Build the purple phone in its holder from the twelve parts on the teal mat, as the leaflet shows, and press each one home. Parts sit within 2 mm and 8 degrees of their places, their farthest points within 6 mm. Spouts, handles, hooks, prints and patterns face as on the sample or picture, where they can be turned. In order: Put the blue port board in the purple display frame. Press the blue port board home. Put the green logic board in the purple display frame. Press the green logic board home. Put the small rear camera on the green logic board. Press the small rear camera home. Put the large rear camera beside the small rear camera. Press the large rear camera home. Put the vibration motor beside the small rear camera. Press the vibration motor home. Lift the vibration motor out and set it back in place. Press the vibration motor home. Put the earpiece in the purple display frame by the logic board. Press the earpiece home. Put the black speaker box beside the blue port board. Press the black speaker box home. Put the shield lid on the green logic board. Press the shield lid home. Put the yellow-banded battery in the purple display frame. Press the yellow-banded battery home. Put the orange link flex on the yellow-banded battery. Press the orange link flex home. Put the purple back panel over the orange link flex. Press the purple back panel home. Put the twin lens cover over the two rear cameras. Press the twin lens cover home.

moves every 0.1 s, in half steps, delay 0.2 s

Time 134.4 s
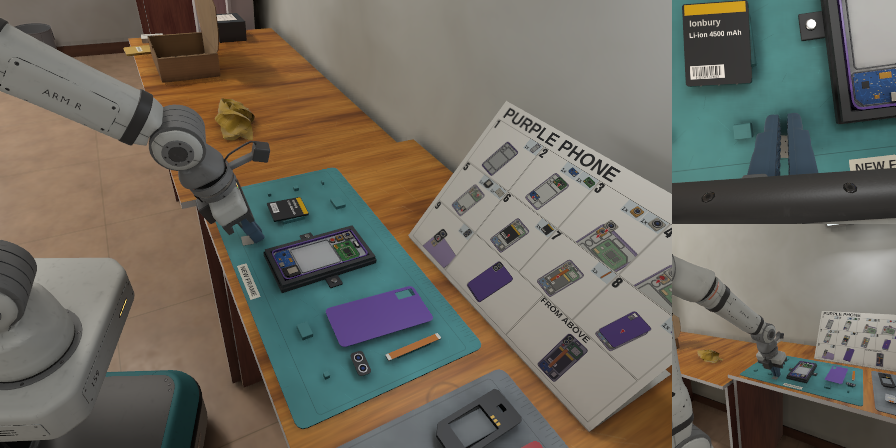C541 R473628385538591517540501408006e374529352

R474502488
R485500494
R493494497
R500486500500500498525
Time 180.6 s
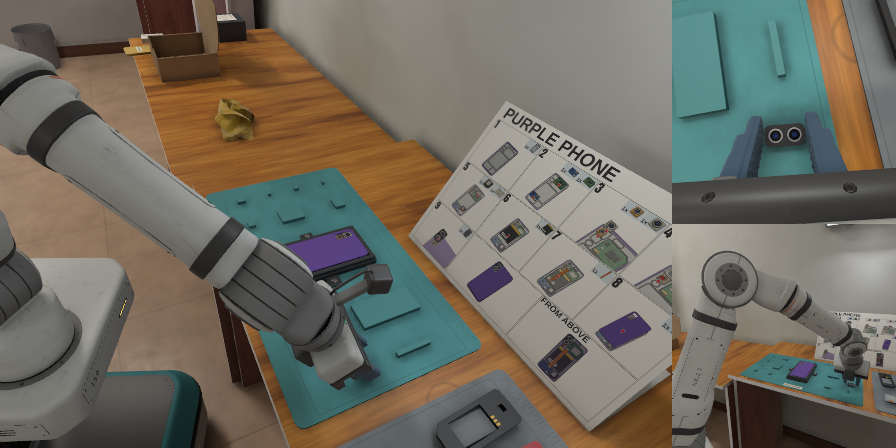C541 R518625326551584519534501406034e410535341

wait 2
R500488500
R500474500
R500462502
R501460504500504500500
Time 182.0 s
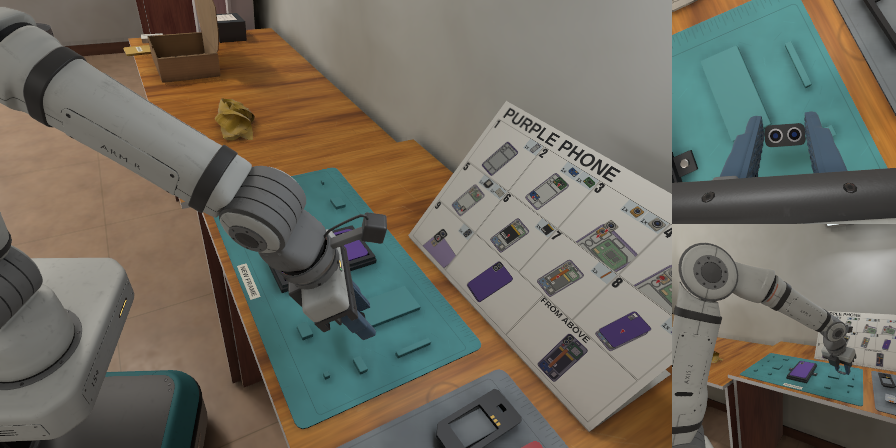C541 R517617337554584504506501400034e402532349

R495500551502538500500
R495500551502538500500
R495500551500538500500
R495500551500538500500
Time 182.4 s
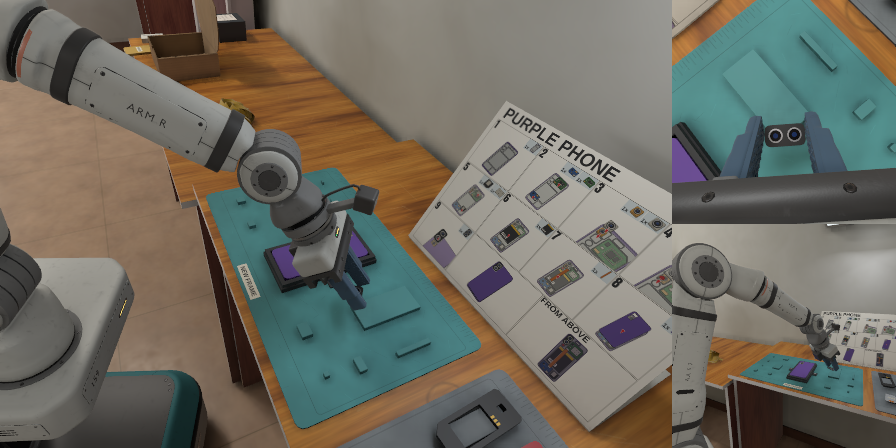C541 R516617347553584489478500402034e401532353

R493500550502538500500
R493500550502538500500
R493500550500538500500
R495502551500536500500
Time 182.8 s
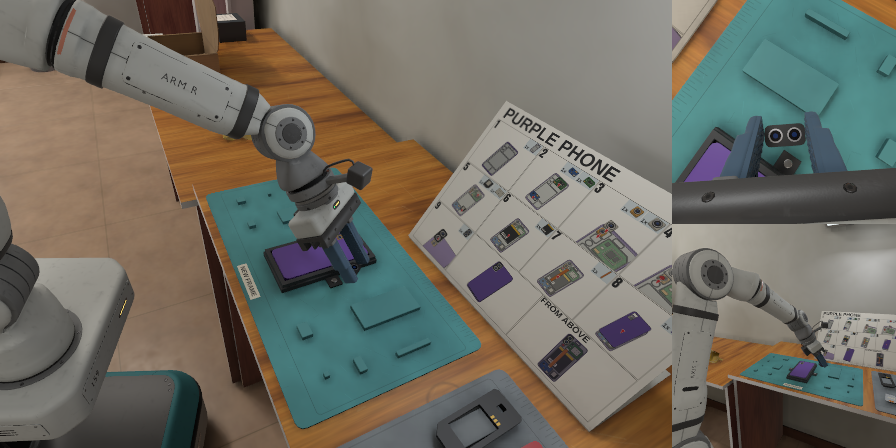C541 R515617358548584474452500412034e403532358

R495502551500536500500
R493500551500538502500
R493500551502538502500
R493502550502536500500
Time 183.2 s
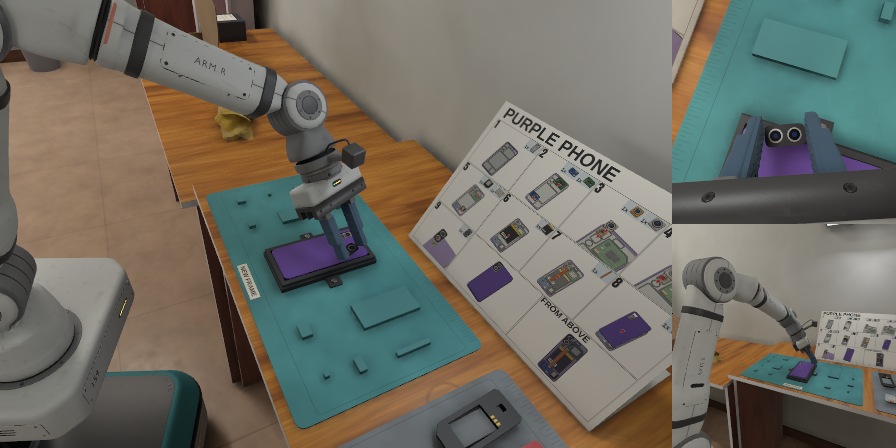C541 R514617369539584462430500429034e409535364

R492506544500532500500
R493510537500528500500
R497512523500518500500
R499510510500508500500
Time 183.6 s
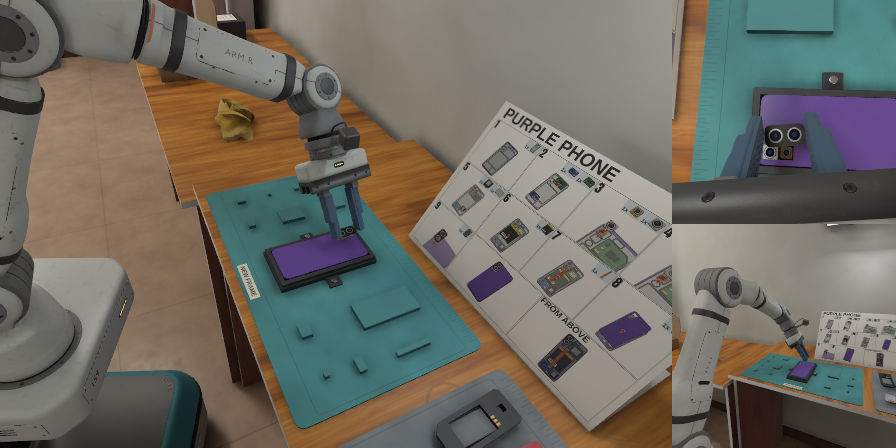C541 R512617379527584453414500450034e417539371

R500508502
R500502500
hold
hold
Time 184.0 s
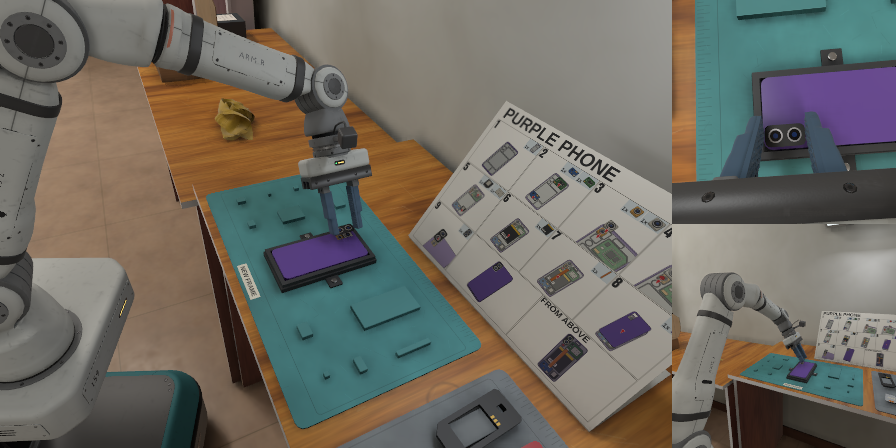C541 R512619383523584451409500458034e420541374

R500506500
R500510500
R500512500
R500510500
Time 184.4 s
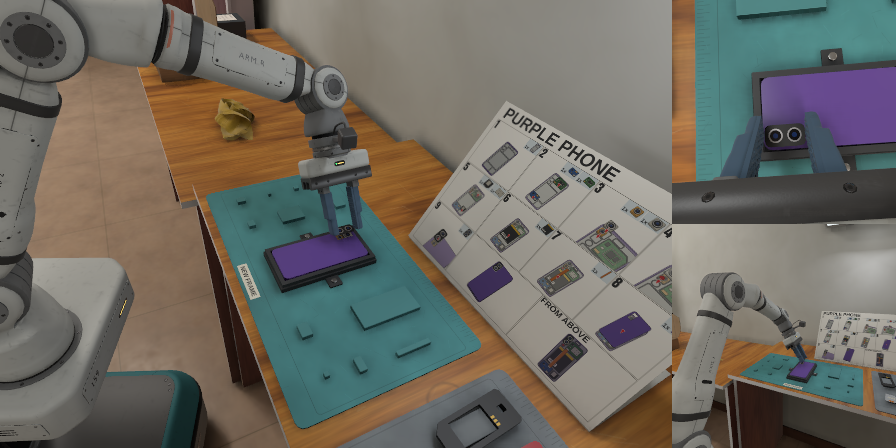C541 R512620383523584451409501457034e420541374

R500508500
hold
hold
hold
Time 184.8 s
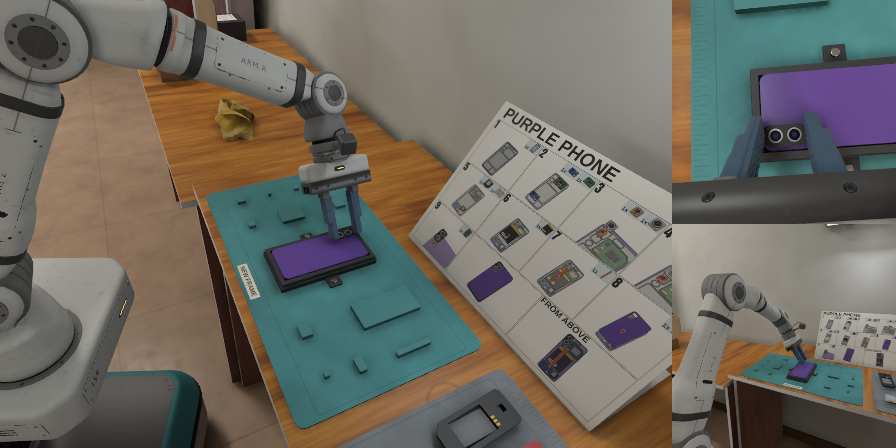C541 R512622383523584451410501457034e420541374

R500500500500500500505
hold
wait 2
R500496500
R500492500
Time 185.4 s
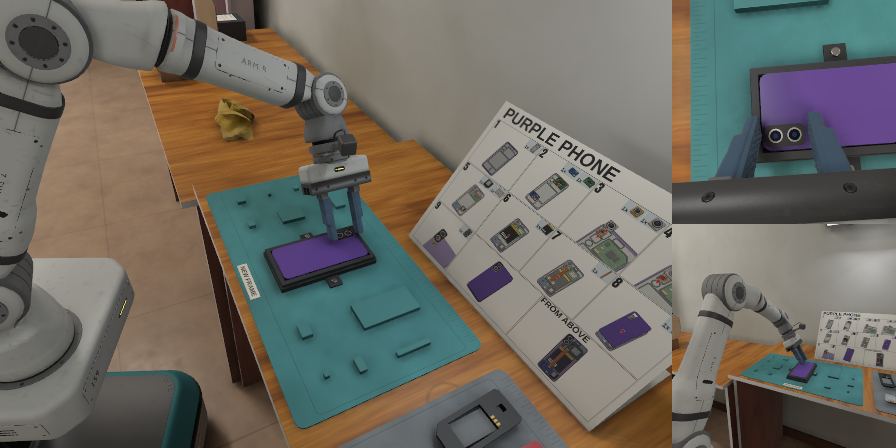C541 R512622383523584451410501457039e420541374

R500490500
R500492500
R500494500500500500497
R500496500500502500500
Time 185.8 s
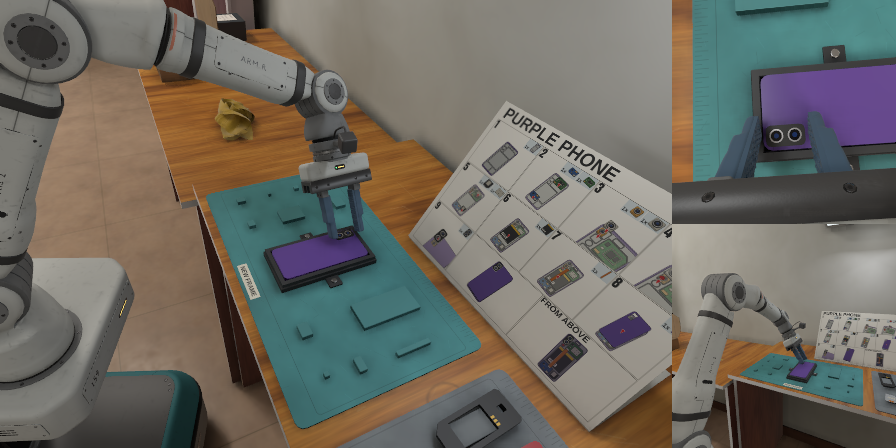C541 R512621383523584451410501457039e420541374

R500498500500502500496
hold
R500500500500500500497
hold
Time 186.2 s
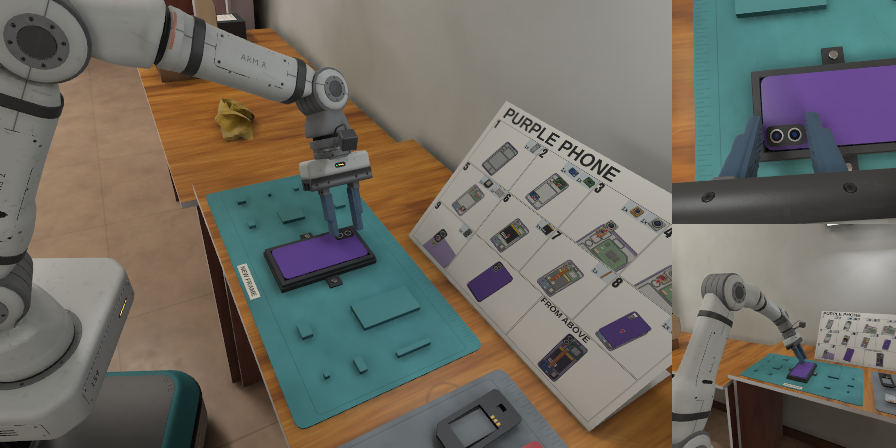C541 R512620383523584451409500458035e420541374

R500500500500500500497
hold
R498500500500500500497
hold
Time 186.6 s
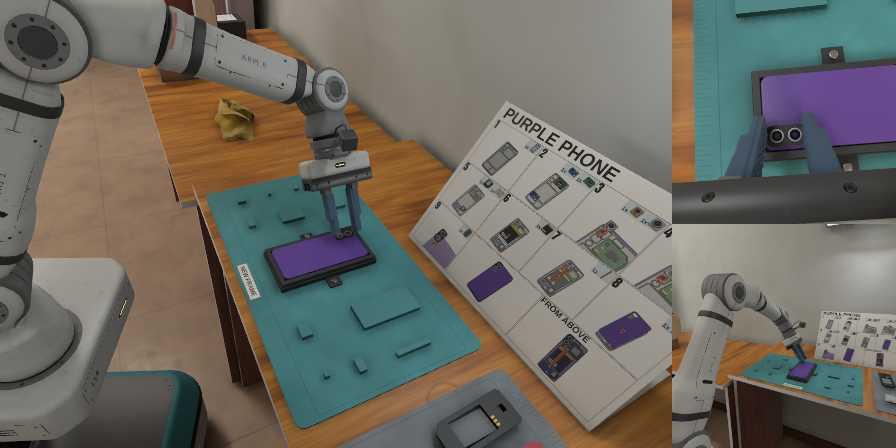C541 R512620383523584451409500458029e420541374

hold
hold
R500504500
R500508500
R500514500500500500497
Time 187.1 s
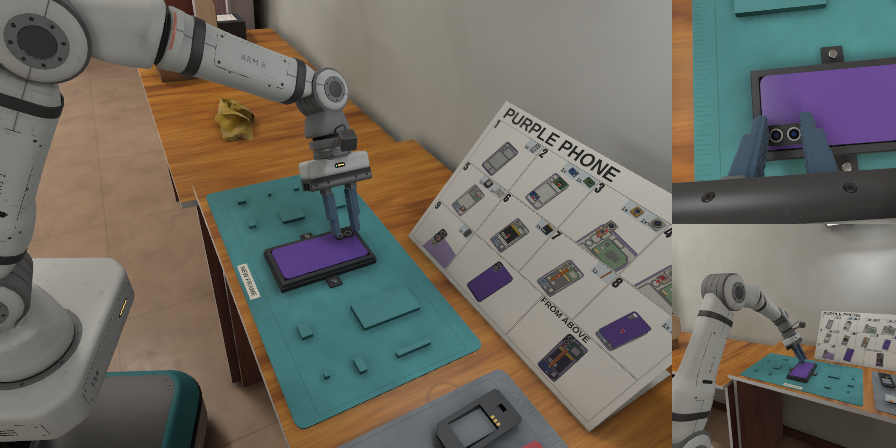C541 R512620383523584451409500458026e420541374

R500518500
R500522498
R500532498
R500536498
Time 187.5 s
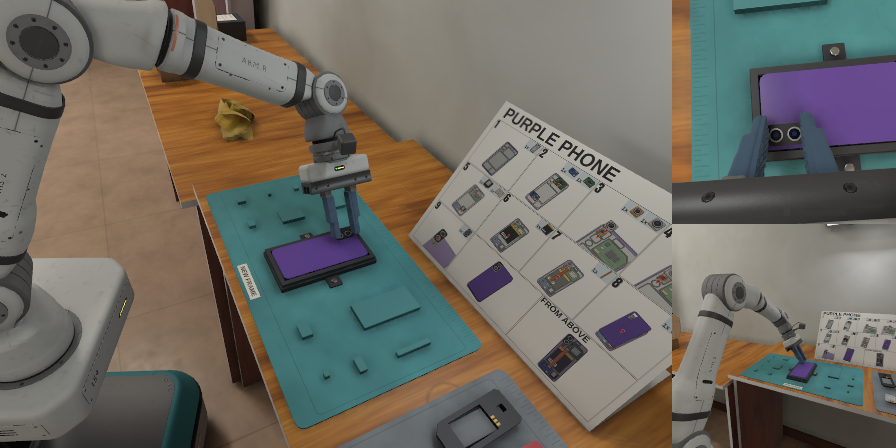C541 R512622383523584451409501458024e421541374

R500538498
hold
R500536498
R500526498
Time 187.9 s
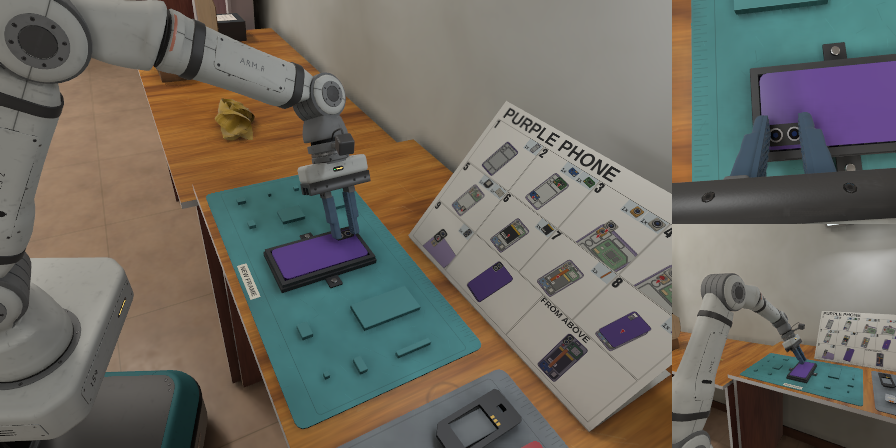C541 R512622383525583451409502458024e421541375

R500514498
R500502498
R500490500
R500484500
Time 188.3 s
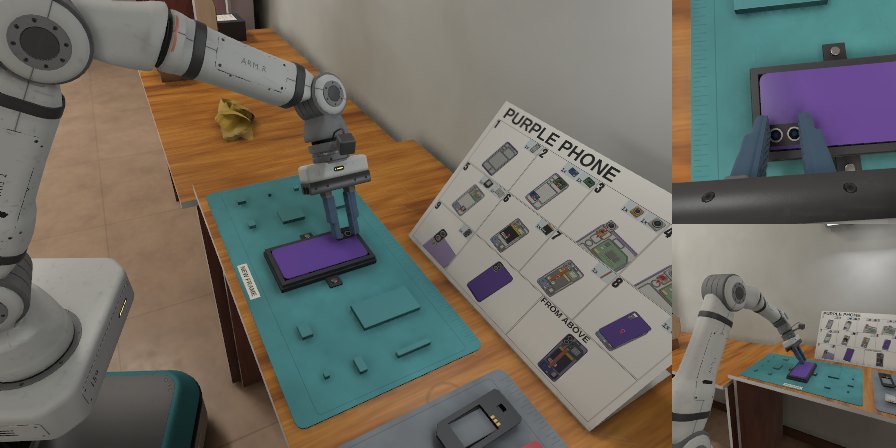C541 R512622383524584450409501458023e421542374

R500484500
R500492500
hold
hold
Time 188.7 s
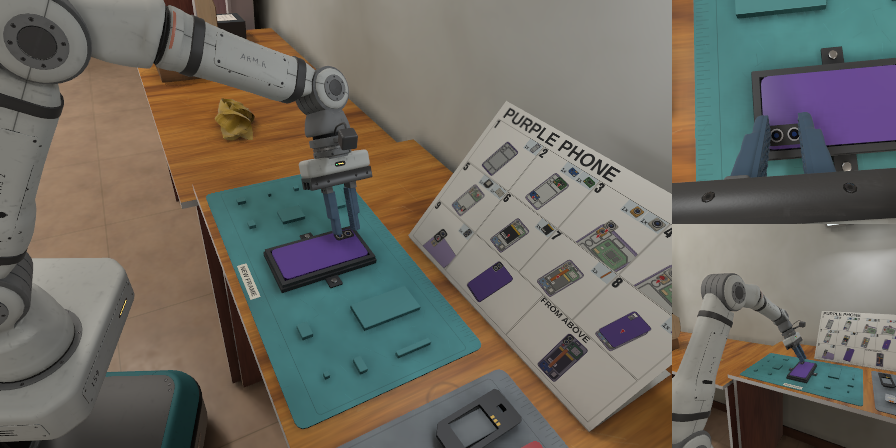C541 R512620383523584451409500458023e420541374

R496494499500500500540
R490486497500500500540
R479474495502500502540
R473466494504500501540
R467460493504500501540
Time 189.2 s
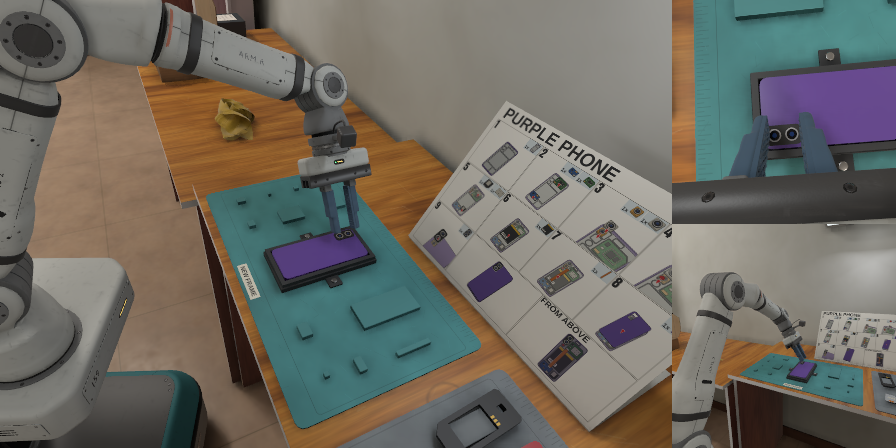C541 R511618383523584451409500458029e419540373

R464456491505500503540
R462452491505500503540
R462452491505500503540
R465456493504500501536
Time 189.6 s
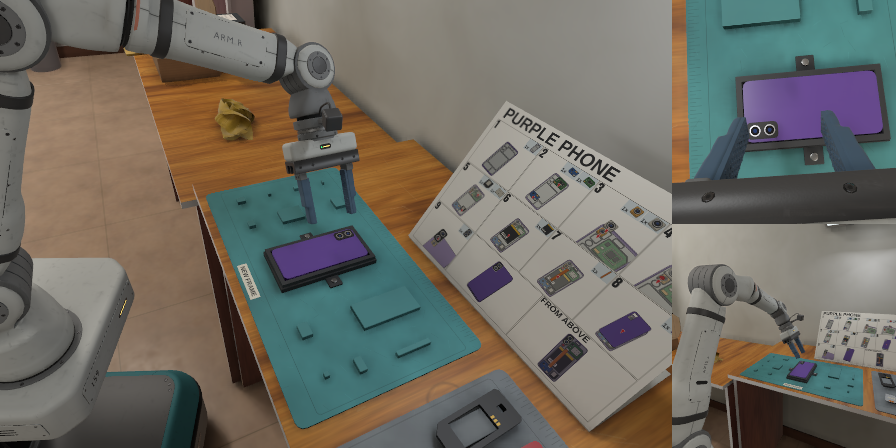C541 R505610381522586454409500458065e411536370

R471464494504500501500
R479474495
R485482496500500502500
R494492499500500502500
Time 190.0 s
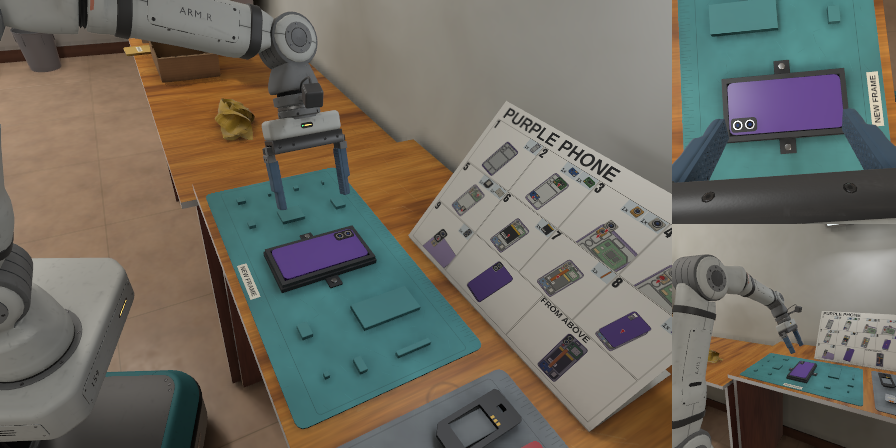C541 R497601380521588457409501458101e403533366

R498496500
hold
hold
hold
